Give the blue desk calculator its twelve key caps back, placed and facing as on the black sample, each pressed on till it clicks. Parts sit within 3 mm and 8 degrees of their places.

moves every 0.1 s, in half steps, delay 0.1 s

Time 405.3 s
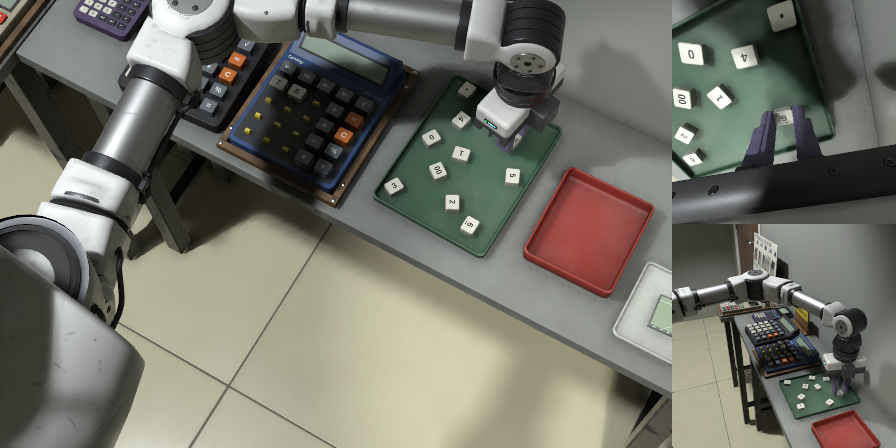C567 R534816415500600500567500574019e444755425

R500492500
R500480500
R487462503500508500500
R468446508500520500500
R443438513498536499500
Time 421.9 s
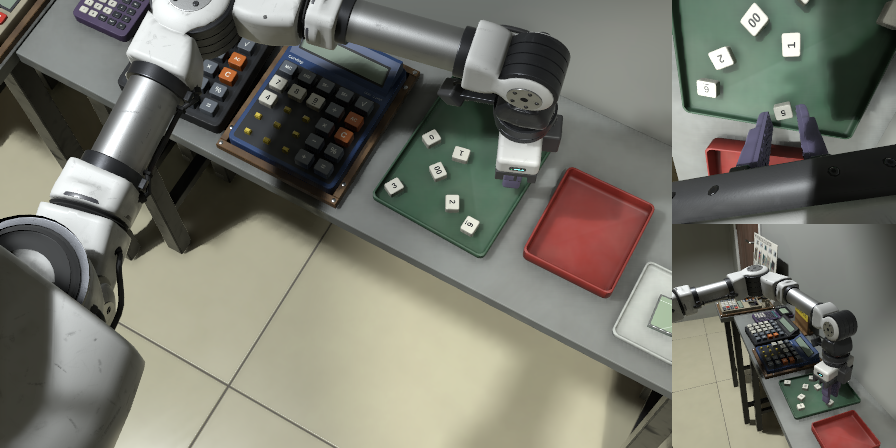C567 R533813402500600500516500599027e445751424

R496514499500498500500
R497516500
R500514500
hold
hold
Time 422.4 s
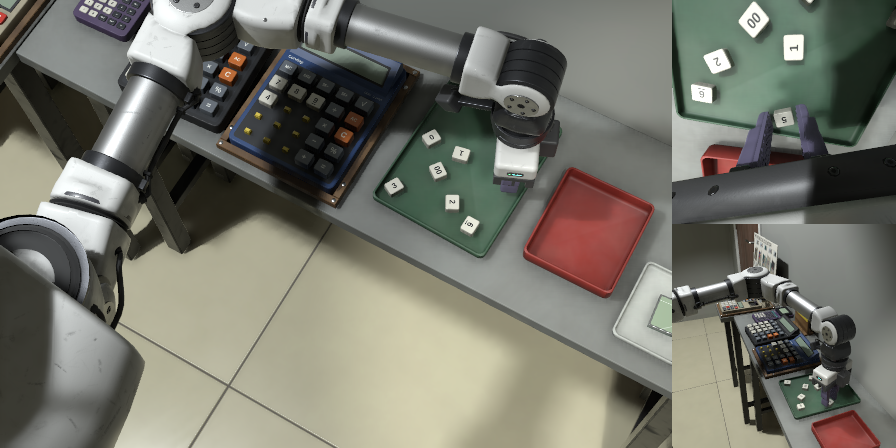C567 R533816402500600500515500599027e445752424

hold
R500500500500500500473
hold
hold
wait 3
R500494500
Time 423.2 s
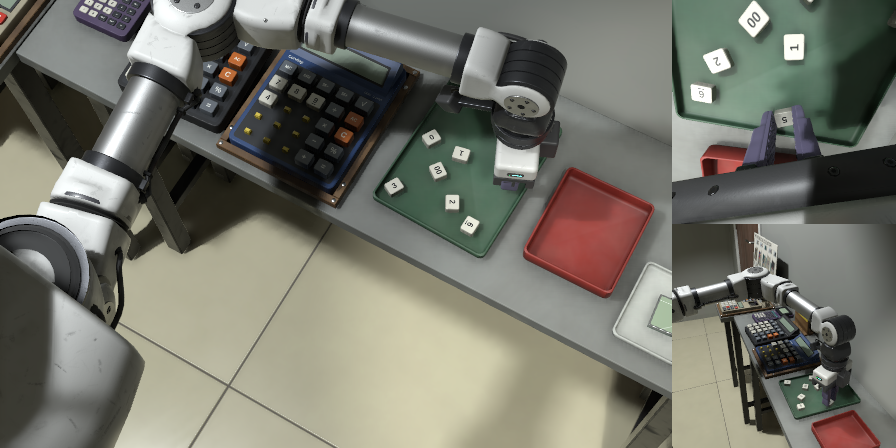C567 R533816402500600500515500599019e445752424

R497480500e500498500
R486462504500494500500
R468448510500484500500
R442442520500472500500
R422448527500462500500
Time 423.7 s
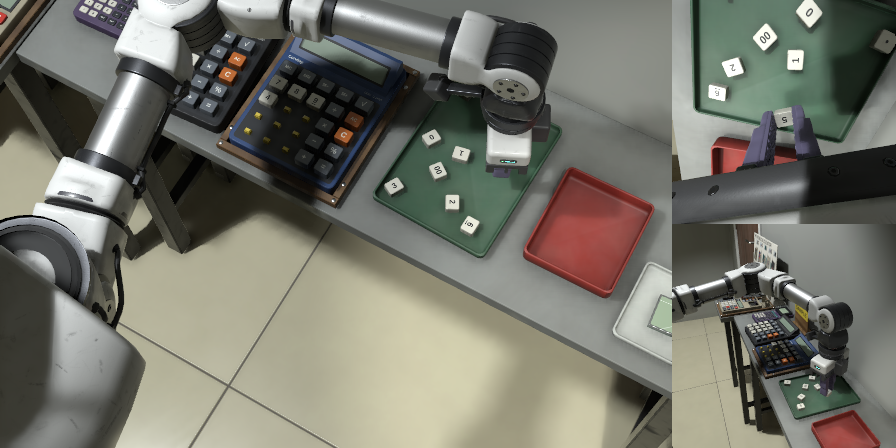C567 R526806404500600500504500600019e438748426

R407456533500454500500
R398468533499450502500
R394476535499450502500
R393484537499448502500
R393490537499448502500
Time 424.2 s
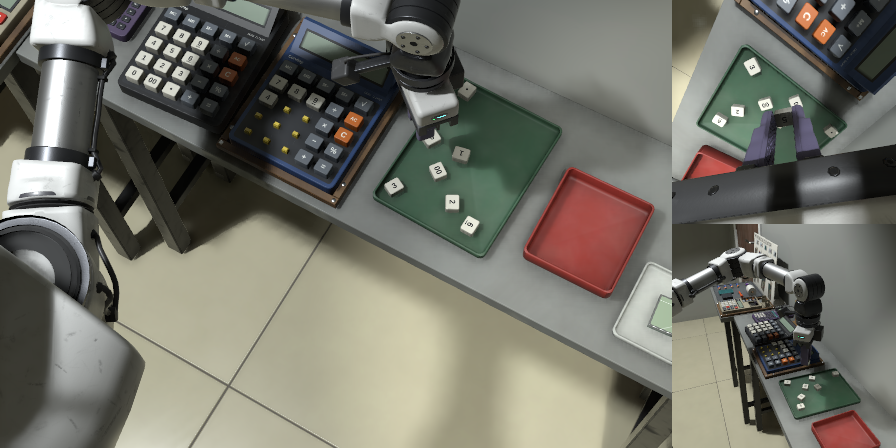C567 R499797413501600500460500592019e410741429

R393494534499448502500
R393500537500448503500e390496483
R393504537502448501500
R402508532500452500500
R419512527499460502500
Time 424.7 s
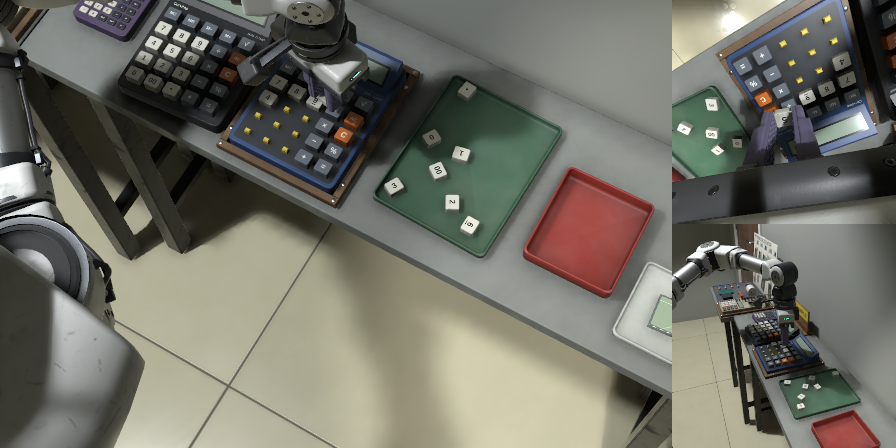C567 R472798422501600500423500564019e381739424

R442514520499470502500
R464514512500482500500
R482510506500492500500
R493506502
hold
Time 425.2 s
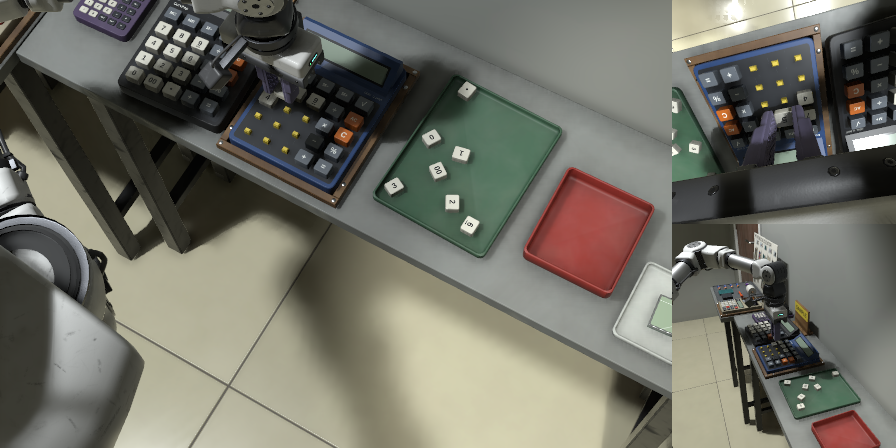C567 R463801425500600500414500551019e372740420

hold
R500500500
R500510500
R501530498
R503542497
R501540498
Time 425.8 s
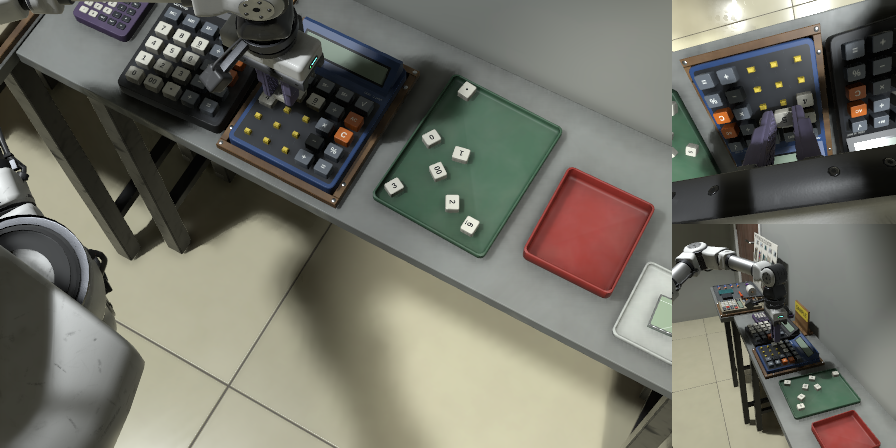C567 R463805425500600500414500551019e372743421

R500528500
R500516500
R500508500
R500504500
hold
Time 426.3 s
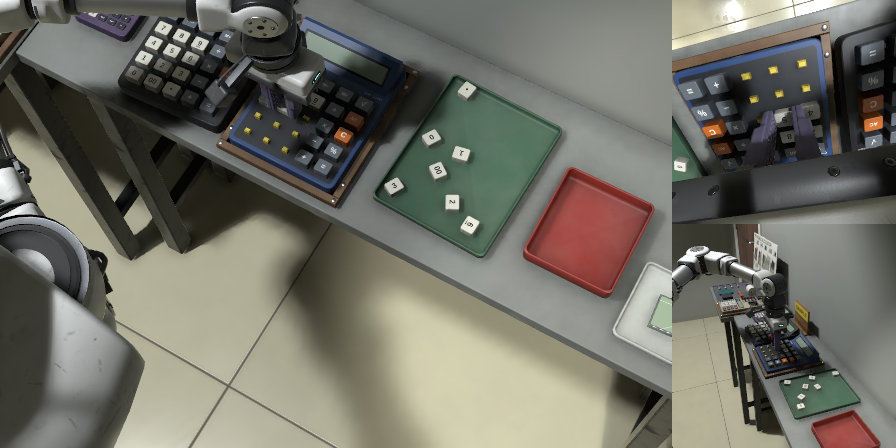C567 R463810425500600500414500551019e372745421

hold
R500500500502500501510
R500500500502500501507
R500500500500500500500
hold
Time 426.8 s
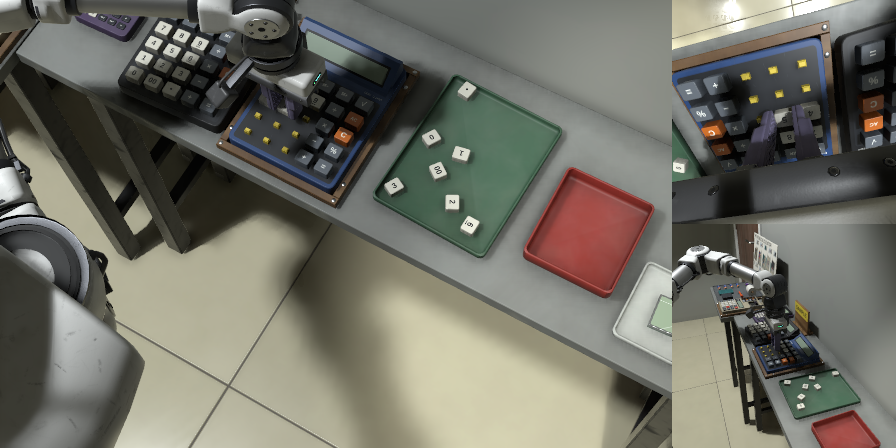C567 R463810425500600500414500551029e373744421

hold
R502494501
R503490503500500500474
hold
hold
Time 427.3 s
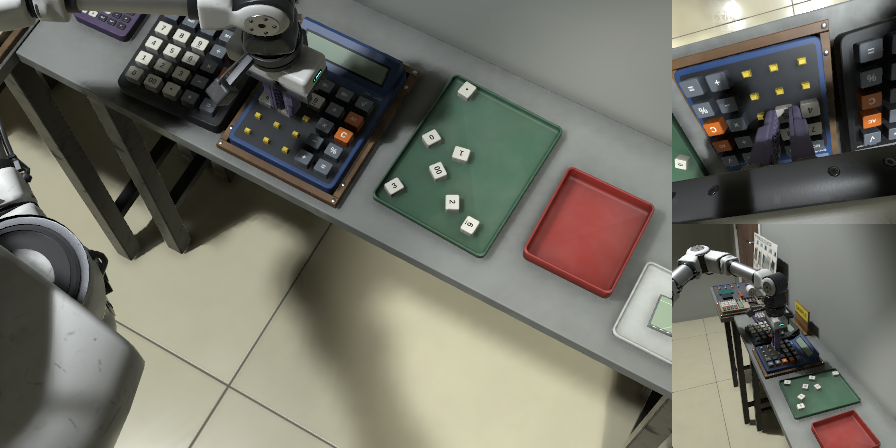C567 R463809425500600500414500551000e373744421

hold
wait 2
R499506502
R499514502
R500516500
R501514498
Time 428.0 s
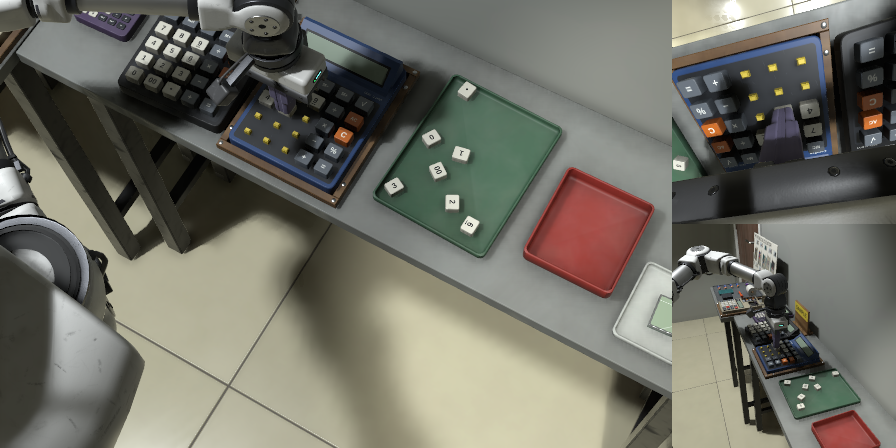C567 R463810426500600500414500551000e373744422

R500518500
R500522500
hold
hold
R501498498
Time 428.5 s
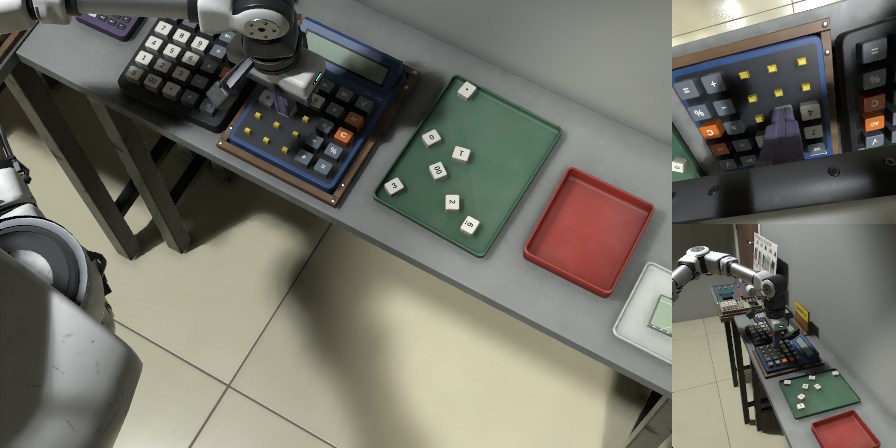C567 R463811425500600501414500551000e373745422

R507474495499500502524
R532456477
R558454457500502500500e557478518
R583466441e581486527
R594478435500502500500e599486526
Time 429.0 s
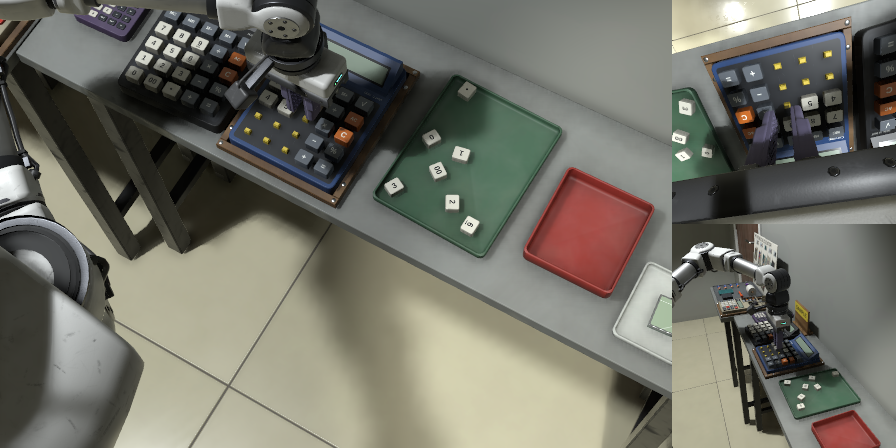C567 R474802418500600500415500552024e384740425

R599486428500502500500
R600494427500502500500
R600504427500502500500
R599512428500502500500
R598520430500504500500
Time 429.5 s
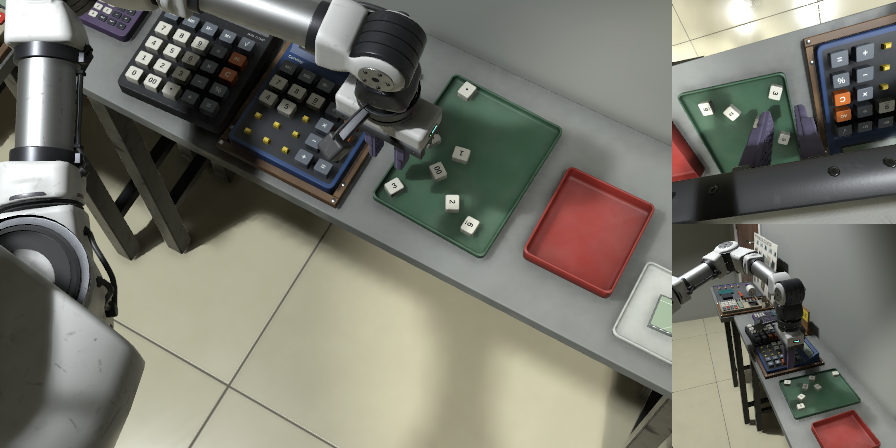C567 R500802398499600500415499553024e415737428

R594528432
R578538442500502497500
R557542458
R533538478
R515528491
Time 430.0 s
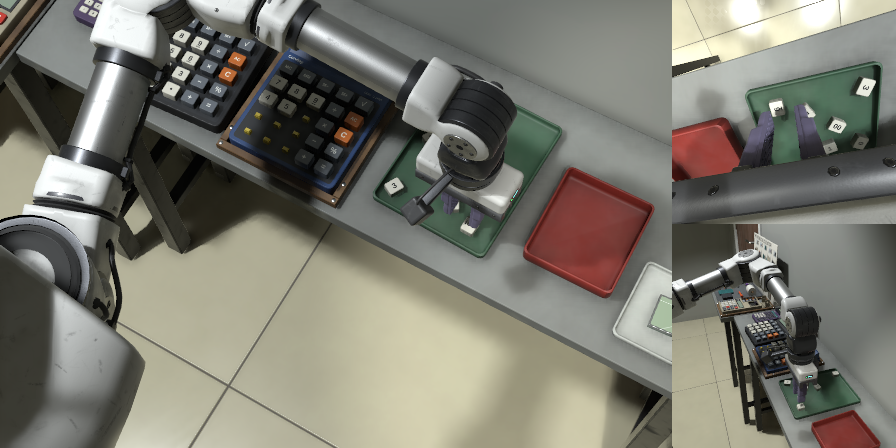C567 R518811385500600500416500555024e438741425

R504516495
hold
R500500500
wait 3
R500508500
R498516499500502500500
